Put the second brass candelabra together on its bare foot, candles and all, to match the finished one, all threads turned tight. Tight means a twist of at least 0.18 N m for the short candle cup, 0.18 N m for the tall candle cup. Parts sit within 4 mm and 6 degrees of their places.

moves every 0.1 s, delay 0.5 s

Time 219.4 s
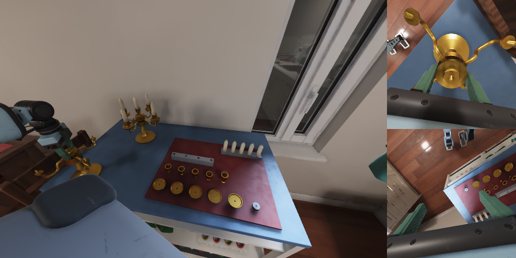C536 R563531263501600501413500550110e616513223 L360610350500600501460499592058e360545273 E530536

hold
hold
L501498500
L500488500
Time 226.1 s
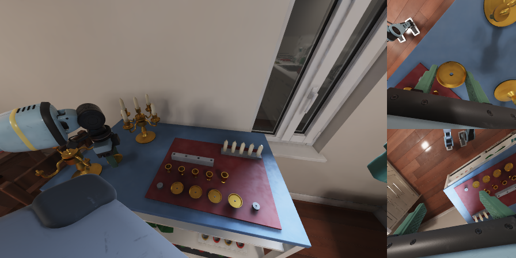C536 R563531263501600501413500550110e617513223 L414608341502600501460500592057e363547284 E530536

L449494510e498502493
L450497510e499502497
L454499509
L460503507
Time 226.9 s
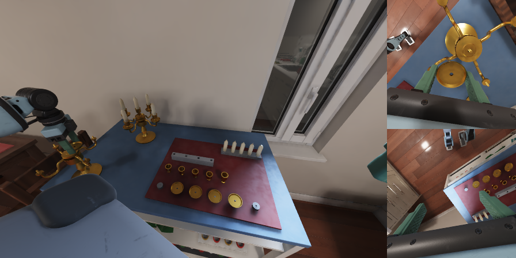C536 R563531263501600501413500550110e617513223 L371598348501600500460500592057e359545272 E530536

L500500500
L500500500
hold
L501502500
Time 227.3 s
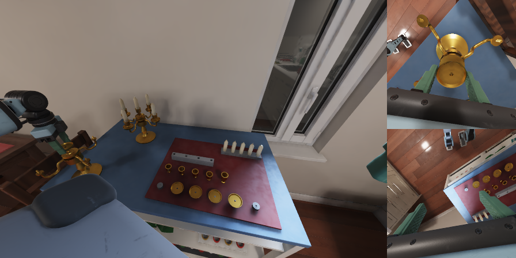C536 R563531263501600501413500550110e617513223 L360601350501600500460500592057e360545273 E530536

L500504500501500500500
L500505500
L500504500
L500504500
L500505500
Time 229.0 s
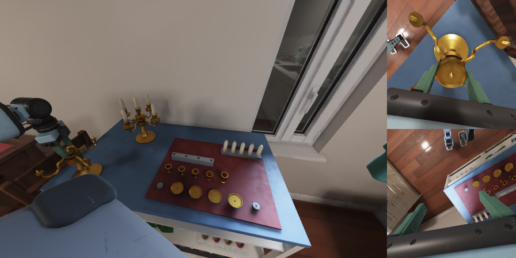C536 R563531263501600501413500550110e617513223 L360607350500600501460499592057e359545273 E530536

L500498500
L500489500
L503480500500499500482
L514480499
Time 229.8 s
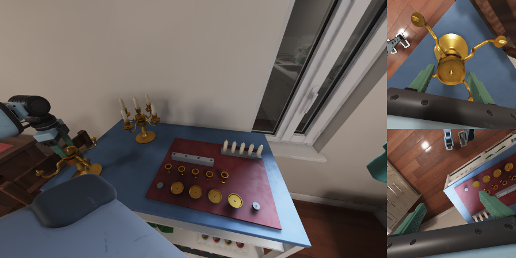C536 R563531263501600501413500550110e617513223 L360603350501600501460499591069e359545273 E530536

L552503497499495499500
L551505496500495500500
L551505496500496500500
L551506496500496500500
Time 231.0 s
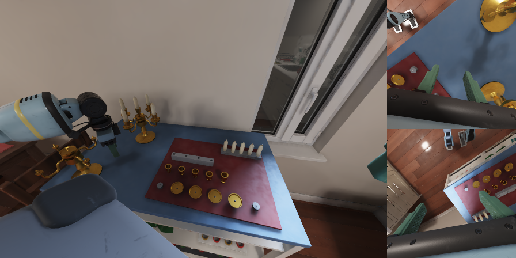C536 R563531263501600501413500550110e617513223 L418602347500600501444499583051e365546288 E530536

L550509497500495499500e532507531
L550509497500496500500e536506531
L550510497500496500500
L550510497500496499500
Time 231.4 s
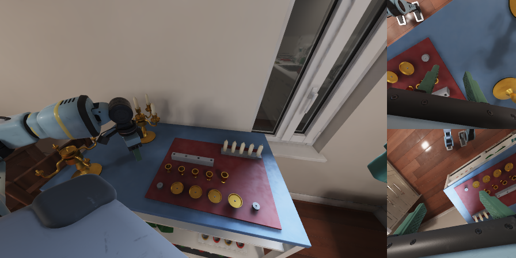C536 R563531263501600501413500550110e617513223 L441607345499600500439499579051e374550303 E530536

L550510496500496499500
L550510497500495500500
L550510497500495500500e546507519
L550510496500496500500e546506515
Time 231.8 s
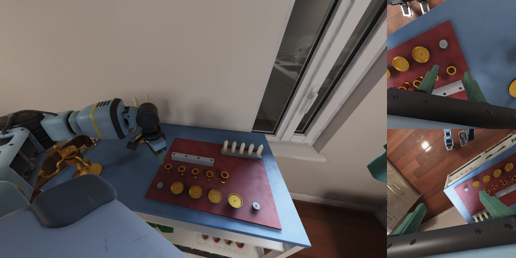C536 R563531263501600501413500550110e617513223 L463611344499600500433499574051e389553317 E530536

L550509497501496500500e547507512
L551509497501496499500e547508508
L550511497500496499500e548508505
L550509497500496500500
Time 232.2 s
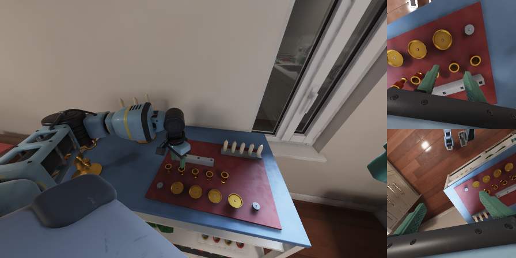C536 R563531263501600501413500550110e617513223 L485616343499600500428500569051e407558327 E530536

L550511496500496500500
L548511497500495499500
L542512497500495499500
L529514498
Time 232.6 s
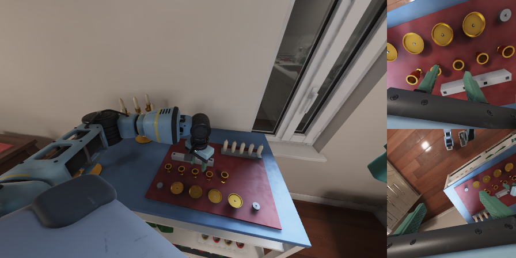C536 R563531263501600501413500550110e617513223 L507620342499600500424500565051e428561333 E530536

L517514499
L507509500501500500500
hold
hold
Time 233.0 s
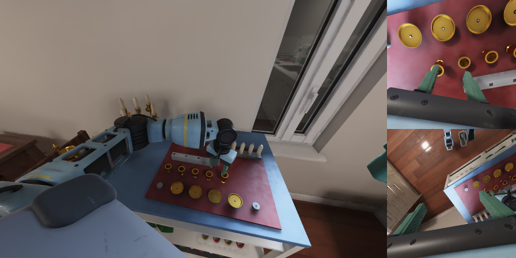C536 R563531263501600501413500550110e616513223 L529625340499600499419500559051e450564333 E530536

hold
L500508500500500499500
L501516500501500498500
L500518501e499506499
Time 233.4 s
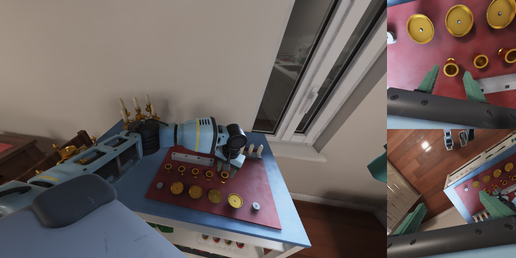C536 R563531263501600501413500550110e617513223 L535629340499600500419499558051e460567330 E530536

L500515501
L500509500
hold
hold
L500500500500500500460
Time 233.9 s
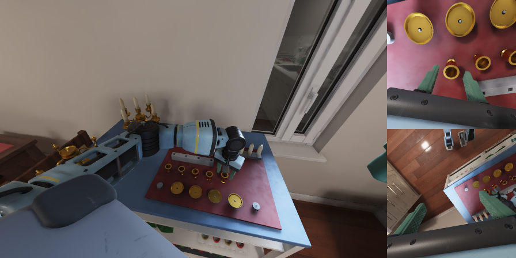C536 R563531263501600501413500550110e617513223 L535633340501600501419500558051e459569330 E530536

L500500500500500500460
L500500500500500500460
L500499500500500500465
hold
hold
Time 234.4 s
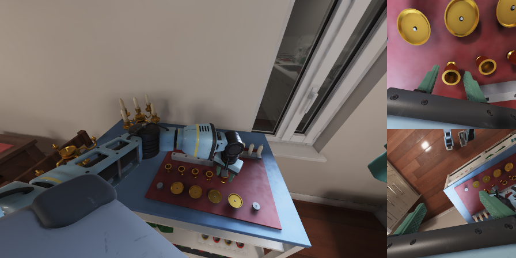C536 R563531263501600501413500550110e617513223 L535637340501600501419500558051e459570329 E530536

hold
hold
L500488500
L499476500
L495469500
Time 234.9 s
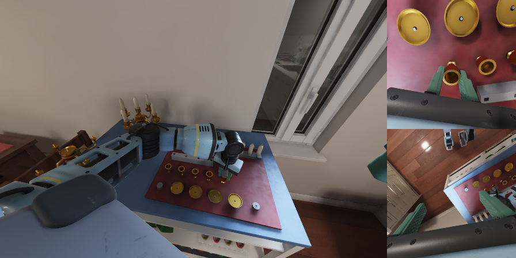C536 R563531263501600501413500550110e617513223 L535637340501600501419500558030e459570329 E530536

L488469500
L476473501500494500500
L463479502500488500500e463488508
L454483503499486500500e454489506
L449486504499486500500e450492502
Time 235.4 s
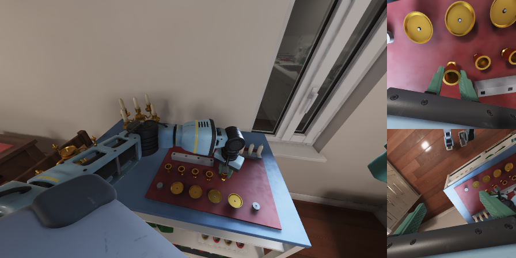C536 R563531263501600501413500550110e616513223 L535630340501600501419500558030e458568330 E530536

L448487504500486500500e449493498
L447488503500486501500e449493495
L447488503499485500500e450492492
L447487503499485500500
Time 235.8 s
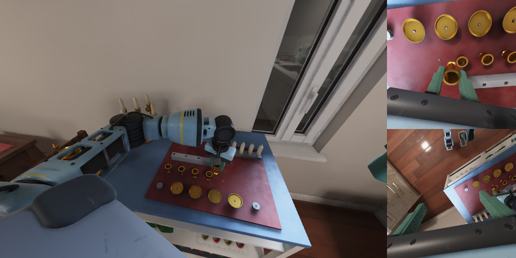C536 R563531263500600501413500550110e616513223 L522619340501600502412500548030e447562333 E530536

L447487503500486500500
L448487503500486501500
L448488504499486501500
L448488504499486500500
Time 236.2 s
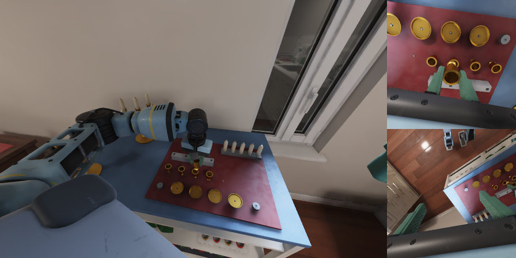C536 R563531263501600501413500550110e617513223 L500614342501600502404501528030e425559333 E530536

L448487503500486500500
L447487503500486500500
L448487504500486500500
L448487503499486501500
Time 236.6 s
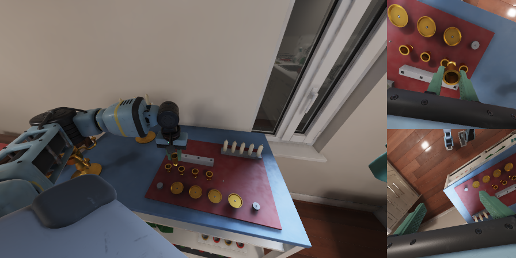C536 R563531263501600501413500550110e617513223 L476608343501600502400501507030e403556326 E530536

L448487503500485501500
L448487504500485500500
L448487504500486500500
L448488503500486500500
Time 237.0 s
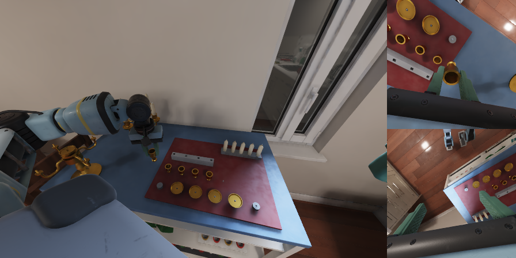C536 R563531263501600501413500550110e616513223 L453602345501600501401502485030e385552313 E530536

L448488503500486500500e484496471
L448488504500486500500
L447490504500485501500
L447492503499485501500
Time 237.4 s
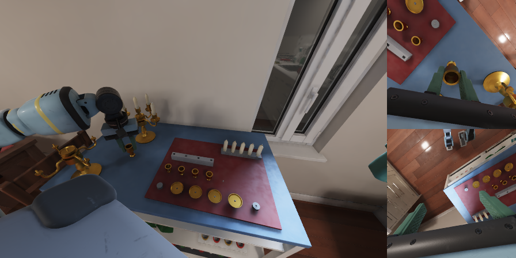C536 R563531263501600501413500550110e616513223 L430597346501600501407502464030e371548298 E530536

L447492504500486500500
L447493504500486500500e494501483
L447495504500486501500
L448496504500486501500
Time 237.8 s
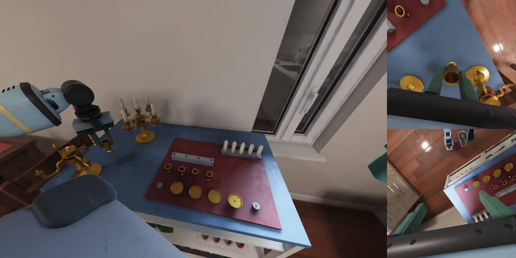C536 R563531263501600501413500550110e617513223 L407592347501600502417502444030e364546285 E530536

L452498503500485501500
L458500503500486500500
L469504502500491500500
L480507502
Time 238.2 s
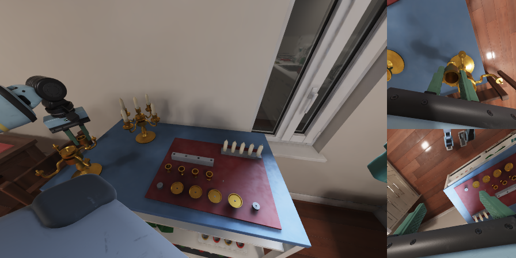C536 R563531263501600501413500550110e617513223 L383589349501600501431501427030e360545276 E530536

L491505501
L498502500
hold
hold
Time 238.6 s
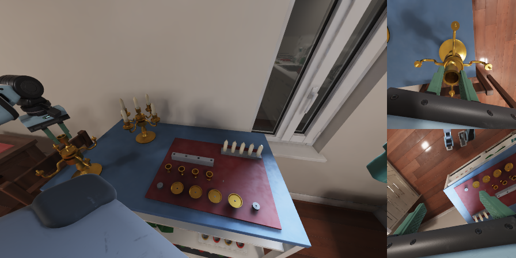C536 R563531263501600501413500550110e617513223 L363589350501600501448501415030e360544273 E530536

L501500500500499501500
L501502501
L501503501
L501503500
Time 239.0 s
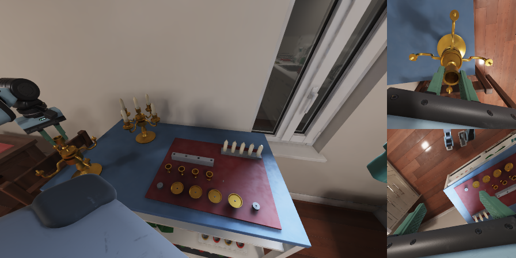C536 R563531263501600501413500550110e617513223 L360591350500600501449501414030e360544273 E530536

hold
hold
hold
L500500500
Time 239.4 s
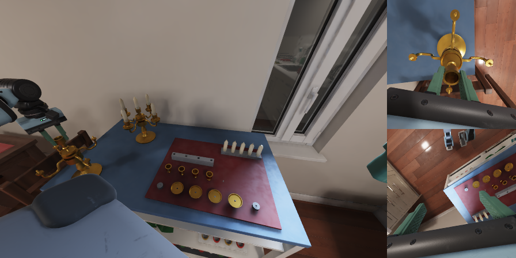C536 R563531263501600501413500550110e617513223 L360591351499600501449500414030e360544273 E530536

L499501500
L499502500
L500502500
L500502500
L500503500
L500504500
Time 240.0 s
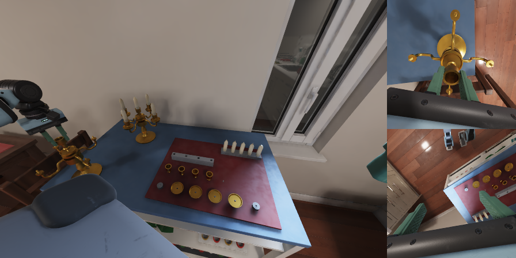C536 R563531263501600501413500550110e617513223 L360592350499600501449500414030e360544273 E530536

L500504500
L500503500
L500501500
hold
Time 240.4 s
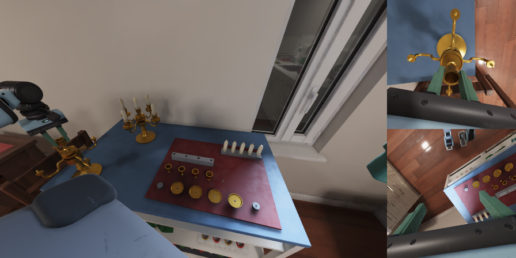C536 R563531263501600501413500550110e617513223 L360593351499600501449500414030e360544273 E530536

hold
L500501500500522500500e500504500
L500501500500545500500
L500501500500553500500
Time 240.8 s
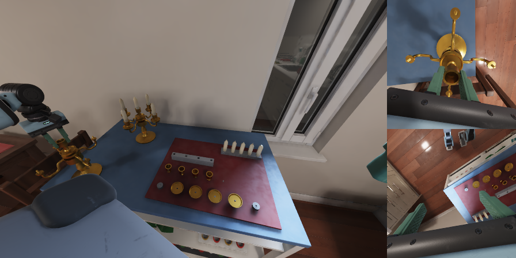C536 R563531263501600501413500550110e617513223 L360595351499600501449500414030e360544273 E530536

L500501500499553500500
L500501500499553500500e500502501
L500501500499553500500
L500501500499553500500
L500501500499553501500
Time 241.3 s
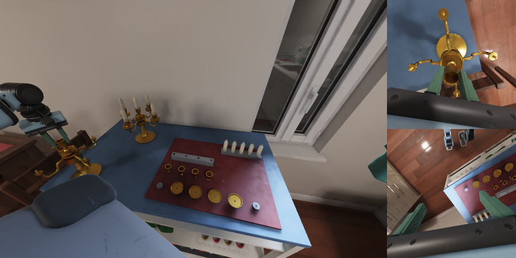C536 R563531263501600501413500550110e616513223 L360594350499600501424500435030e359544273 E530536

L500501500500553501500e500502500
L499501500500553500500
L499501500500553500500
L499501500500553501500
